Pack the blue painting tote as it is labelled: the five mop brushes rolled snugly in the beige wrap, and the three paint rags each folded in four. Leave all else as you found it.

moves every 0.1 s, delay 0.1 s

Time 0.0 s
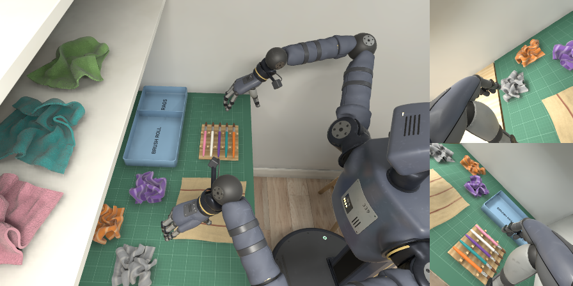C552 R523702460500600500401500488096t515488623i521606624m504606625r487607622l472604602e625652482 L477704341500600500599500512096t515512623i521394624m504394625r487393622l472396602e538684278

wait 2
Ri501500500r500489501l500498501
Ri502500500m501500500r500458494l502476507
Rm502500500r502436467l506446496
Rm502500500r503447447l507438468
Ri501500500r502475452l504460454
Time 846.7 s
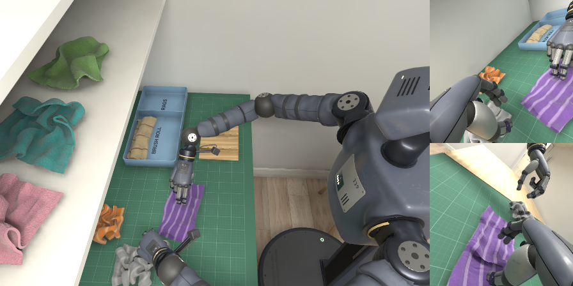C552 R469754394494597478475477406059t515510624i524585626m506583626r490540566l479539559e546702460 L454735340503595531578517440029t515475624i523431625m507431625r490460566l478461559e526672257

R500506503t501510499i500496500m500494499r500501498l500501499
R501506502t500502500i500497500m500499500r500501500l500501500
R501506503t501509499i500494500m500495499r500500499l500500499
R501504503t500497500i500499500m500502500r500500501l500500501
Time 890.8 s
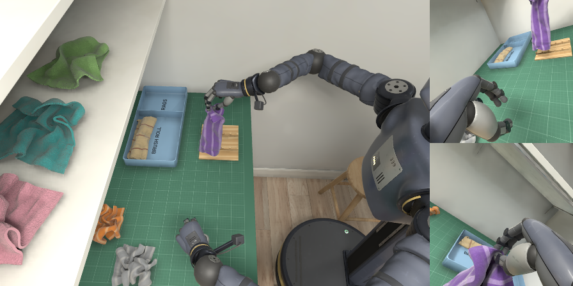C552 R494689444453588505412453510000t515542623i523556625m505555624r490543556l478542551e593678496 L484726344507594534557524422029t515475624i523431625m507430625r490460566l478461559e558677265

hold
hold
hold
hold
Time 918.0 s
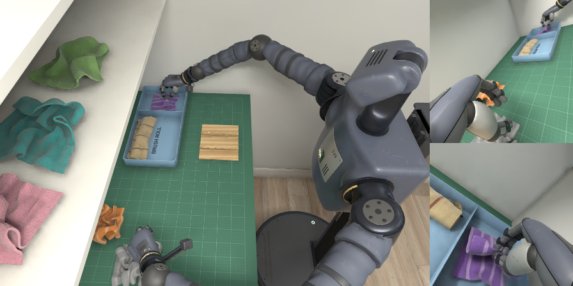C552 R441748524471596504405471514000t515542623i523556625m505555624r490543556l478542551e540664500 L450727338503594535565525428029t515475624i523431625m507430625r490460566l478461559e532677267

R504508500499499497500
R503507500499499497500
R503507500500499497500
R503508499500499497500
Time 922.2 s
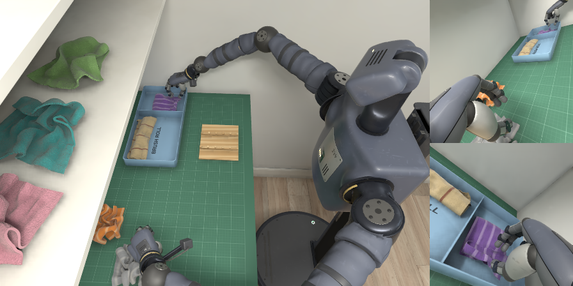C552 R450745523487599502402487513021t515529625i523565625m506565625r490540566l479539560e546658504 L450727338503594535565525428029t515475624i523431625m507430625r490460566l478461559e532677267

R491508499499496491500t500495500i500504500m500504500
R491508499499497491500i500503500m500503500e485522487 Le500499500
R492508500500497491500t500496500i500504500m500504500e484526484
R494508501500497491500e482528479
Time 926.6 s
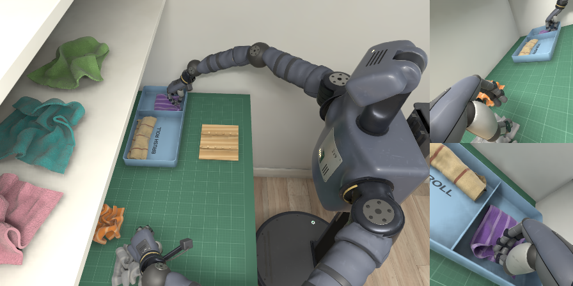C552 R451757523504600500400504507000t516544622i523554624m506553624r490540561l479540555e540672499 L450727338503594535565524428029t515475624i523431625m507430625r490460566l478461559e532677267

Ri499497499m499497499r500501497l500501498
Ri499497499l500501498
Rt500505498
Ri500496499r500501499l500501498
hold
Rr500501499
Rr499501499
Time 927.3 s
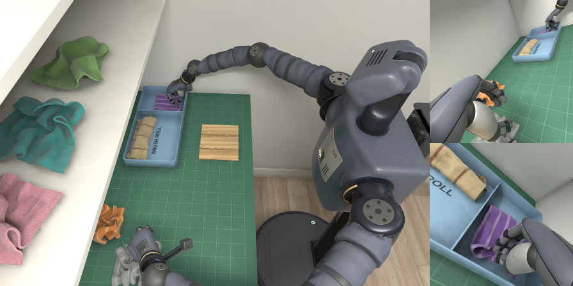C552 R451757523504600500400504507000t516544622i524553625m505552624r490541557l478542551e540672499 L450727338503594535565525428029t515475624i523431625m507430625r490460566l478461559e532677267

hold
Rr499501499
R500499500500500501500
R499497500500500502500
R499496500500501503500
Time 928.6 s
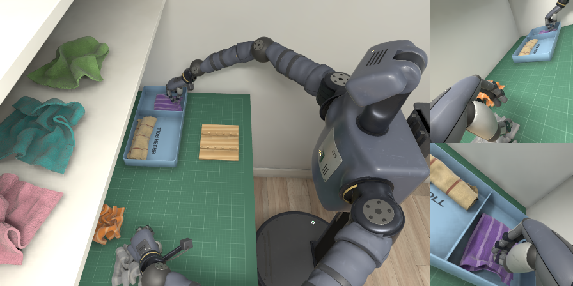C552 R448752523491600501401491510000t515541625i525550625m507550626r490541566l479539559e544668502 L450727338503594535565525428029t515475624i523431625m507430625r490460566l478461559e532677267

R499498500t500504499m500499499
Ri499498499
Rt500503499m500499499
hold
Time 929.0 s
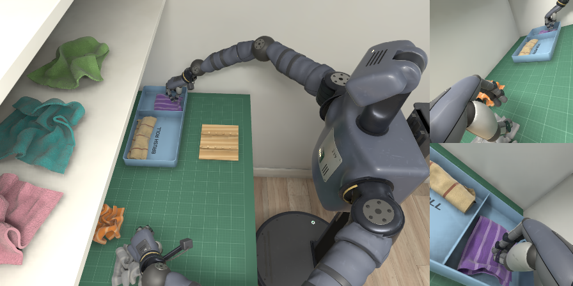C552 R448751523489599501401489511000t516542625i524551626m507551626r490541565l479540558e544668503 L450727338503594535565524428029t515475624i523431625m507430625r490460566l478461559e532677267

hold
Rt500504499m500498499r500500499l500500499
Ri499497499
Rr500500498l500500499
hold
hold
hold
hold
Rr499500500
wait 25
R494500497501502503500
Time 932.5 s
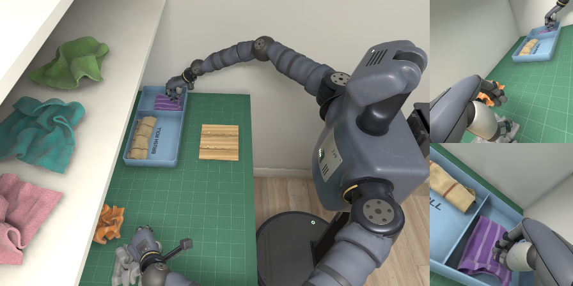C552 R448751523489599501401489511000t515542625i524551626m507551626r490540563l478540557e544668503 L450727338503594535565525428029t515475624i523431625m507430625r490460566l478461559e532677267

R489501494501504507500
R487502493502505508500
R487502493502505508500
R486501492502505508500
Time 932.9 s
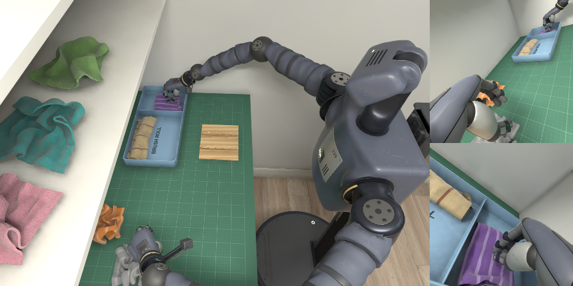C552 R443751521480598504403480516000t515542625i524551626m507551626r490540563l478540557e542667501 L450727338503594535565524428029t515475624i523431625m507430625r490460566l478461559e532677267

R487502494502505508500
R487502494502505508500e491502490
R488503494502505508500e493506492
R488503494502505508500e493508492
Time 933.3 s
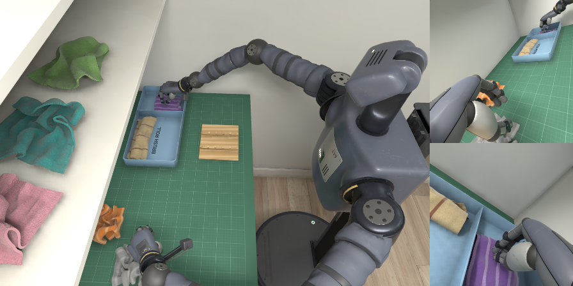C552 R437752518469595508408468522000t515542625i524551626m507551626r490540563l478540557e537667497 L450727338503594535565525428029t515475624i523431625m507430625r490460566l478461559e532677267

R488504494501504508500e492512492
R492505495501503505500e496511495
R495504498
R498504499
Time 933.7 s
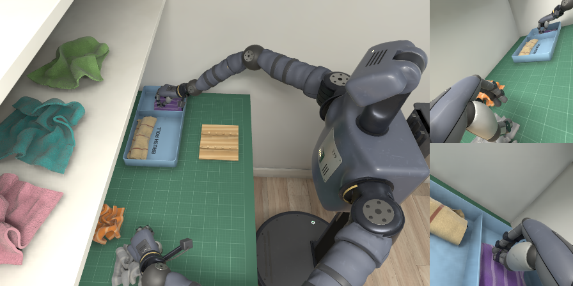C552 R432754516461591512413460527000t515542625i524551626m507551626r490540563l478540557e535671494 L450727338503594535565524428029t515475624i523431625m507430625r490460566l478461559e532677267

R498505499
R499506499
R498505499
R498505500t501518492i498490496m499490495l501500499e504511501
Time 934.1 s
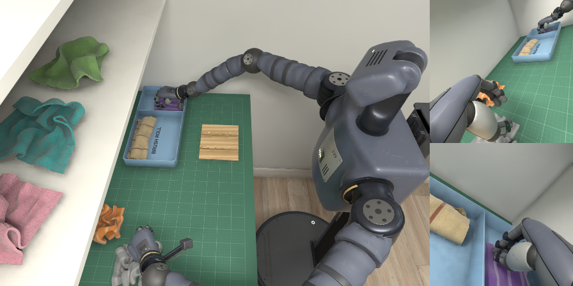C552 R431756516461591512413459527000t515542625i524551626m507551626r490540563l478540557e534674492 L450727338503594535565524428029t515475624i523431625m507430625r490460566l478461559e532677267

R499505500t504531484i496483493m498484491r500501498l501500498e503511501
R499503501t505538477i494480490m497481488r500500497
R496500499t505536479l501501498
R496500499t505535479r500501497l500501498
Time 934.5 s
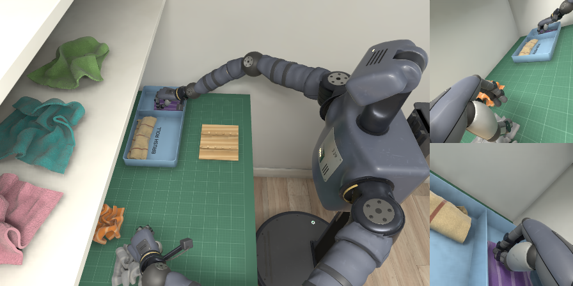C552 R431758516461591512413459527000t515546623i522551626m506548624r490541561l479540556e534678492 L450726338503594535565525428029t515475624i523431625m507430625r490460566l478461559e532677267

R496500500r500501497l500501498
R496500501l500500498
R496499501i494482491r500501498l500501498
R496500500r500501498l500501498e501508499
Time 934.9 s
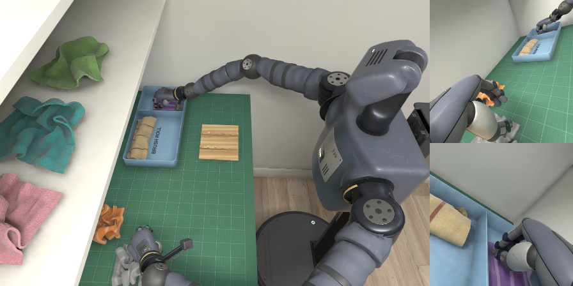C552 R429758516461591512413459527000t515547623i524549625m506548624r490541558l478541553e533680491 L450727338503594535565524428029t515475624i523431625m507430625r490460566l478461559e532677267

R496500500
R497500500r500501499
R496499499l500500499
R497496500
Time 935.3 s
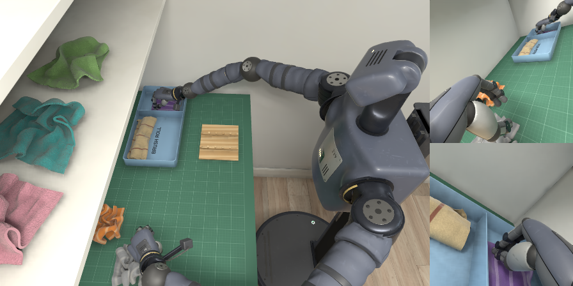C552 R427758516461591512412460527000t515547623i524550626m506548624r490543556l478542551e533682490 L450727338503594535565524428029t515475624i523431625m507430625r490460566l478461559e532677267

R499492501
R500490500
R501490500t505533480
R504487498500501500500t503524487i496487494m499489493r500499502l501499501
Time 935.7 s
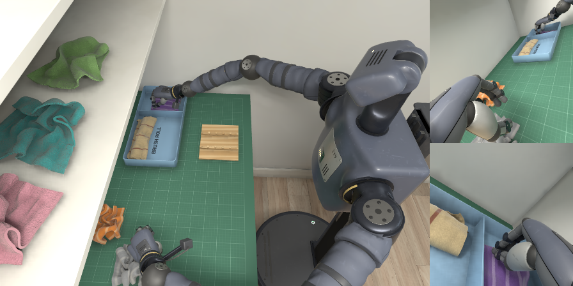C552 R426754516461591512413459527000t515547623i524550626m506548624r490543556l478542551e533680490 L450726338503594535565525428029t515475624i523431625m507430625r490460566l478461559e532677267

R508483497500502499500t501507497i498496498m500499498r500499504l501498505
R511480496499503499500t500492501i501508501m500508501r500497507l500499506e507469511
R512480496499504499500t499492501i501506501r500498508l501498507e508472511
R513480496500504498500t499490501i501508501m500508501r500499505e509474510 Le500500500
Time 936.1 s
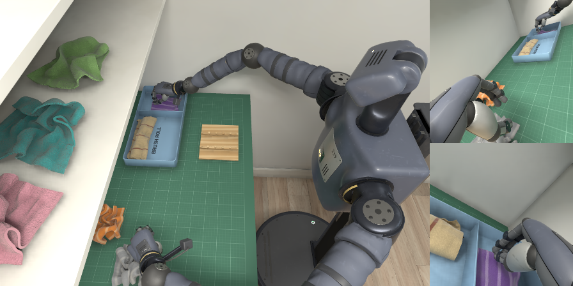C552 R430747514462592513413460530000t516544623i524554626m506552625r490541561l478540556e534669493 L450727338503594535565525428029t515475624i523431625m507430625r490460566l478461559e532677267

R512480496500503498500i500502500r500500502
R512480496499503499500t500495500i500503499m500504500r500500501l500500501
R512482496499503499500i499500499r500500501e510483509
R507488497500502499500e508490506
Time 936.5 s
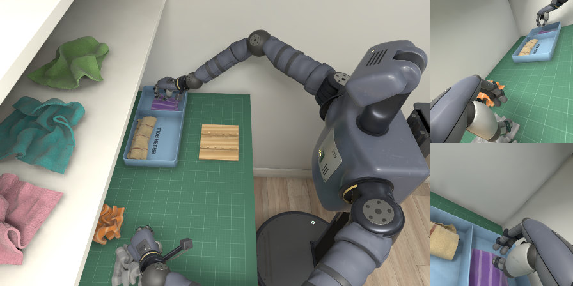C552 R435739513464592514414462535009t515535624i524559626m506559625r490540565l479539559e538658497 L450727338503594535565524428029t515475624i523431625m507430625r490460566l478461559e532677267

hold
hold
hold
hold
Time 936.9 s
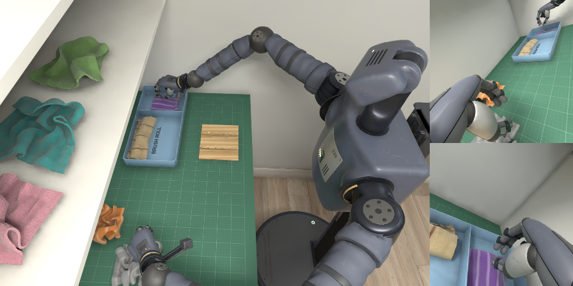C552 R436737512465593515414462536010t515534624i524559626m506559625r490540566l479539559e540656499 L450727338503594535565524428029t515475624i523431625m507430625r490460566l478461559e532677267

hold
R508498497499503498500t500499500i500502500m500501500
R516497494498506497500t500497500i500503500m500503500e509493507
R519496492498507496500e513495510
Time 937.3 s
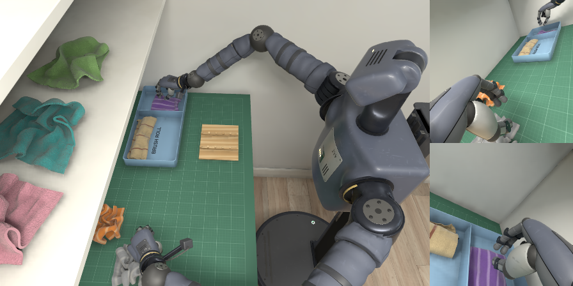C552 R439736511467593515415464538011t515534624i524560626m506560625r490540566l479539559e540655499 L450727338503594535565524428029t515475624i523431625m507430625r490460566l478461559e532677267

R520496492497507496500t500497500i500503500m500503500e512495509
R519496492497507496500e512497509
R518497492498507495500t500497500i500503500m500503500e512501509
R518497493498507495500e511501508
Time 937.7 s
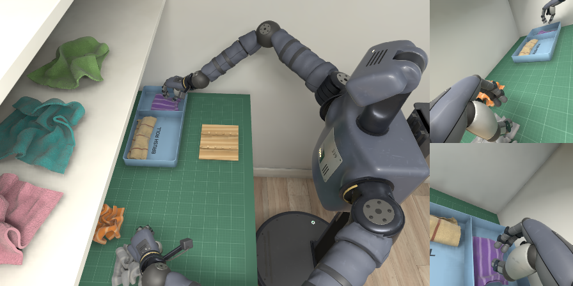C552 R447735508474596514418471549017t515531624i524563626m506563625r490540566l479539559e546653503 L450726338503594535565525428029t515475624i523431625m507430625r490460566l478461559e532677267

R518497493497506496500t500497500i500503500m500503500e511502508
R518496492497506496500e511503508
R518496493498507496500e510504507
R511498496e506503504
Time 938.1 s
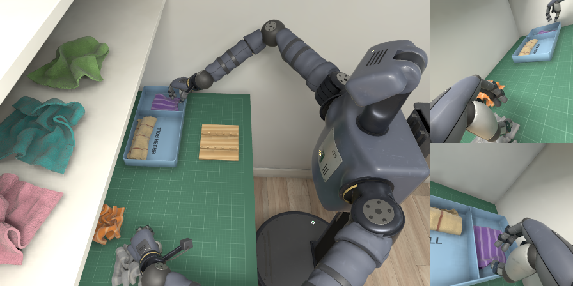C552 R455733504482597513421478558023t514528624i524566626m506566625r490540566l479539559e551654507 L450726338503594535565524428029t515475624i523431625m507430625r490460566l478461559e532677267

hold
hold
hold
R506493480500493500500t501499500i500501500m500501500e509505506 L501500494498499500500
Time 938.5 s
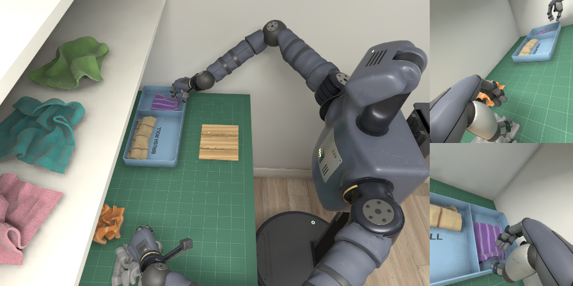C552 R457733504483598513423479560024t514527624i524566626m506566625r490540566l479539559e553655508 L450727338503594535565524428029t515475624i523431625m507430625r490460566l478461559e532677267

R511487460500485500500e515511510 L503500488497498500500
R513483454500482500500i500501500 L504499485496498500500
R513483454500482500500t500498500i500501500m500501500 L504499485496498500500
R512484453500482500500i500501500 L502500485496498499500
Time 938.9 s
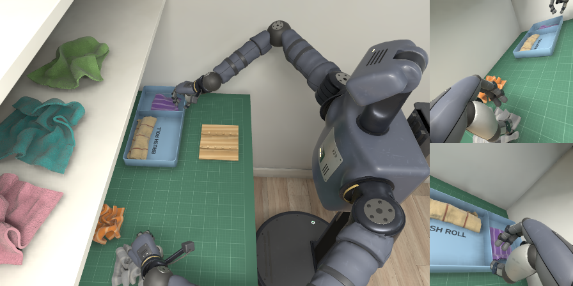C552 R462727488481598510412479542025t515527624i524567626m506567625r490540566l479539559e557657511 L451726333503595531567521429029t515475624i523431625m507430625r490460566l478461559e533676265

R512486453499481500500i500502500m500502500 L502501486496498499500
R511487454499481499500e502492500 L502500487496498500500
R510487454500482499500t500499500e496490497 L503500487496498500500
R507490453500483500500e490493494 L502500488496498500500
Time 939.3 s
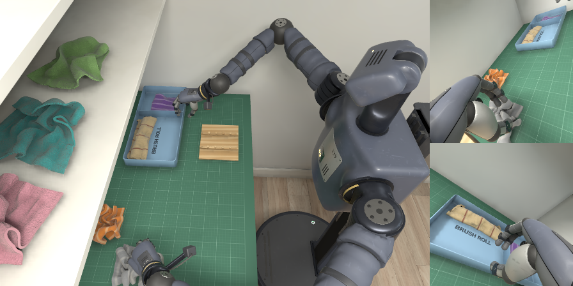C552 R466721467480598504404479516029t515525624i524569626m506569625r490540566l479539559e559655512 L452727327502597525569517430029t515475624i523431625m507430625r490460566l478461559e536674262

R503495452499483500500e485493491 L501501490497498500500
R499500453500483499500 L500502493497499499500
R496502454500484499500 L500501495498499499500
R495504454500485499500 L500500496498499500500
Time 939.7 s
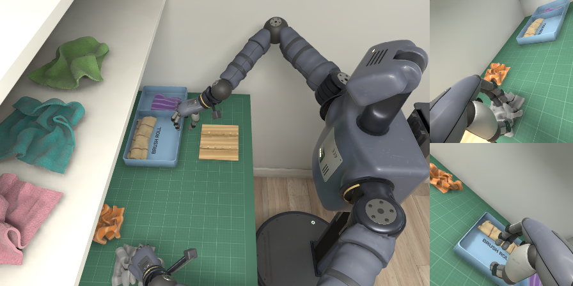C552 R467719446480598499402480491030t515525624i524569626m506569625r490540566l479539559e553652508 L452727323503598521571513431029t515475624i523431625m507430625r490460566l478461559e537672261

R494505454500485500500e474496480 L500501495
R493504453500485500500e473495477 L500501495498500500500
R493505454500485499500e473496475 L500502495498499500500
R493505454499485499500e475497475 L500501496498499500500
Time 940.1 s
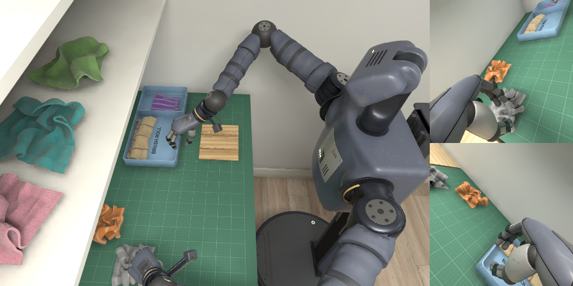C552 R464722426481598495407481470030t515525624i524569626m506569625r490540566l479539559e541650499 L452728320502598518572511431029t515475624i523431625m507430625r490460566l478461559e538672261

R494505454499485500500e476497473 L500501496
R494505454500485500500 L500501496499500500500
R493504454500485500500 L500501496498499500500
R493505454500485499500 L500502496498499500500
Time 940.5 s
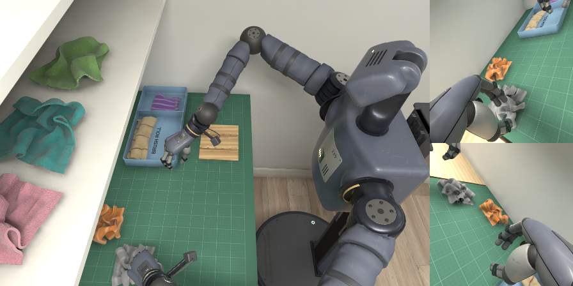C552 R461724406484598491416482449030t515525624i524569626m506569625r490540566l479539559e530649487 L452728319502599516572509431029t515475624i523431625m507430625r490460566l478461559e538672260

R493505454500485499500 L500501496498499500500
R493504454500485500500 L500501495
R494504458500486500500e484502465 L500501496499499500500
R496503474500491500500e491506481 L500501497499500500500
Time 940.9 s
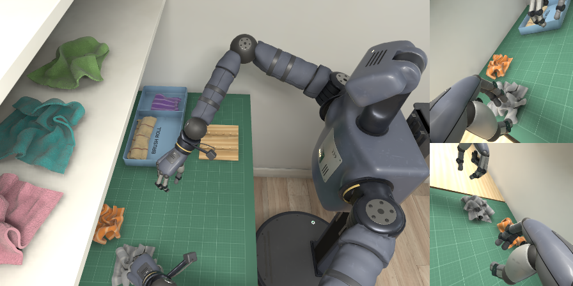C552 R458726386488599488429483431030t515525624i524569626m506569625r490540566l479539559e521646469 L452729317502599513573508432029t515475624i523431625m507430625r490460566l478461559e538671260

R499501492
hold
hold
hold
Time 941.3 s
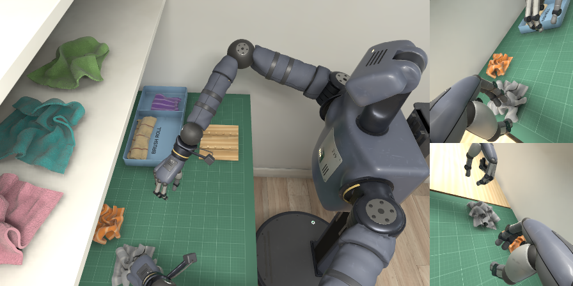C552 R458727381488599488433483428030t515525624i524569626m506569625r490540566l479539559e519647464 L452729316502599513573507432029t515475624i523431625m507430625r490460566l478461559e538671260

hold
R495506486499504499500 L501499490501503500500
R490512473497509497500 L502497480502506500500
R487514466497511497500 L501498474502507501500
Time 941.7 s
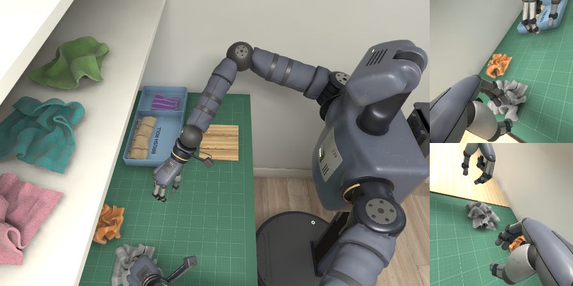C552 R456728378489599487430483431030t515524624i524569626m506569625r490540566l479539559e518649463 L452729314502599513571508430029t515475624i523431625m507430625r490460566l478461559e539671260

R487514466497511497500e490530473 L501499474502507501500
R488513468497511497500e492531473 L501498475502508500500
R488513470497512497500e494525469 L501497476502508500500
R487513469497512497500e496520464 L501496477502507501500e498502501
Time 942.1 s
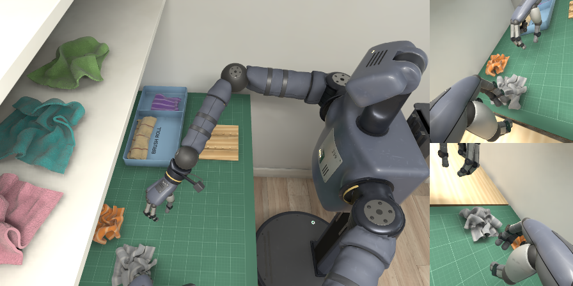C552 R451734363492598484418484444030t515524624i524569626m506569625r490540566l479539559e513660451 L453728302503599516563511423029t515475624i523431625m507430625r490460566l478461559e541673259

R488514468497511497500e498519462 L502498476502507501500e499500501
R490515470497510498500e500523465 L502499478502507500500
R491516475497510498500e503528471 L501498483501506500500
R493515483498508498500e504529477 L500498490500504500500
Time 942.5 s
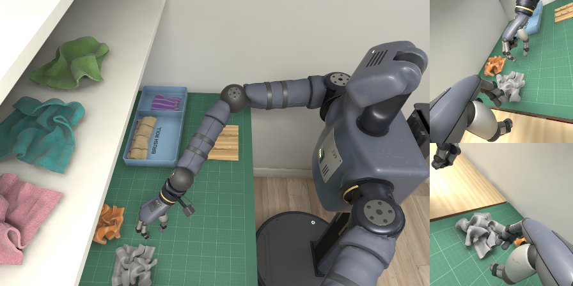C552 R446741350494598481410486459030t515524624i524569626m506569625r490540566l479539559e512670435 L453727293504598519554514417029t515475624i523431625m507430625r490460566l478461559e540674259

R495514490499506498500e505524483 L500499494500503500500
R496514492499506499500e506521485 L500500495
R497514492499506499500e506520485 L500500496500502500500
R498515492500505499500e507520484 L500500497
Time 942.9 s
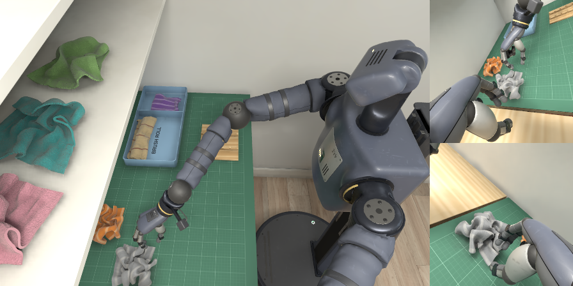C552 R444747345495598480406489469030t515524624i524569626m506569625r490540566l479539559e515680427 L453727290504598519551514415029t515475624i523431625m507430625r490460566l478461559e538674261

R497514493500505499500e508518484 L500500498500502499500
R498512495499504499500e506513486 L500500498
R499510498e505511491
R500508499500501500500e505510495
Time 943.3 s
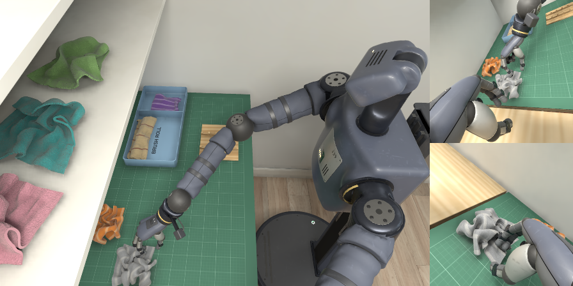C552 R443753342496598479404490475030t515524624i524569626m506569625r490540566l479539559e518688420 L453727289506598519549514414029t515475624i523431625m507430625r490460566l478461559e537674262

R500507500e503509495 L500499500
R500506500
R500506500
R500507500 L500500500
